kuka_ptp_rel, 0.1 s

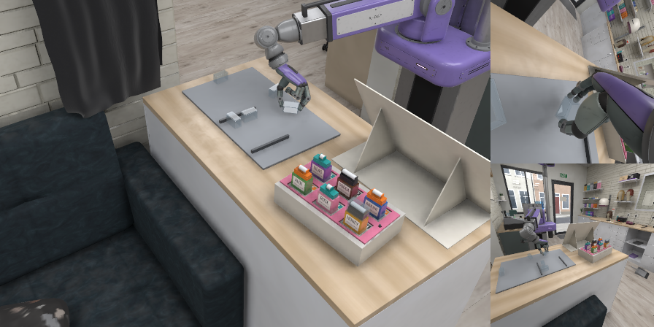R joints 21 81 65 32 -105 -159, 526 -75 927, 29 21 -93, -67 74 -4, 45, tips 15 15 122, 24 75 123, 6 75 123, -8 28 67, -17 31 59. Torso joints 709. Base. Camera 1454 959 1869, -44 -61 -65, -82 58 1

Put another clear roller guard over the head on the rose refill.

PTP_REL {A1 0.33, A2 0.17, A3 -5.8, A4 1.07, A5 1.69, A6 2.93}
GRIP(30.5)
